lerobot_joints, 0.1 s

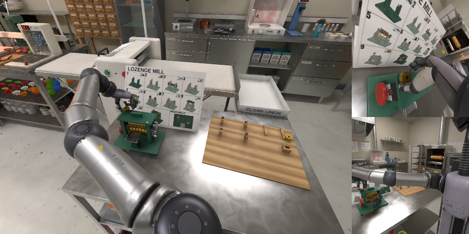R joints 97 20 -91 44 49 -85 76, 406 -607 161, 0 0 -100, -77 -64 0, 38, tips 13 13 104, 20 64 106, 5 63 105, -8 34 54. Torso joints 714. Base. Head -78 40. Camera 69 -86 596, 16 -75 -64, -98 -21 0
{"j1.pos": 96.6, "j2.pos": 20.3, "j3.pos": -91.3, "j4.pos": 43.9, "j5.pos": 49.0, "j6.pos": -84.6, "j7.pos": 76.1, "grip.pos": 47, "thumb_x.pos": 12.7, "thumb_y.pos": 13.0, "thumb_z.pos": 104.4, "index_x.pos": 19.7, "index_y.pos": 64.0, "index_z.pos": 105.6, "middle_x.pos": 5.5, "middle_y.pos": 63.5, "middle_z.pos": 104.9, "ring_x.pos": -8.4, "ring_y.pos": 33.9, "ring_z.pos": 53.5, "t1.pos": 713.8, "forward.pos": 0.0, "left.pos": 0.0, "turn_left.pos": 0.0, "pan.pos": -77.9, "tilt.pos": 40.0}

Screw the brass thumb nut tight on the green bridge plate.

{"j1.pos": 97.6, "j2.pos": 14.4, "j3.pos": -90.5, "j4.pos": 55.9, "j5.pos": 51.4, "j6.pos": -73.9, "j7.pos": 61.6, "grip.pos": 45, "thumb_x.pos": 12.8, "thumb_y.pos": 14.3, "thumb_z.pos": 104.4, "index_x.pos": 19.7, "index_y.pos": 64.4, "index_z.pos": 105.5, "middle_x.pos": 5.4, "middle_y.pos": 63.4, "middle_z.pos": 104.9, "ring_x.pos": -8.0, "ring_y.pos": 33.8, "ring_z.pos": 54.7, "t1.pos": 712.3, "forward.pos": 0.1, "left.pos": 0.0, "turn_left.pos": 0.0, "pan.pos": -77.9, "tilt.pos": 40.0}
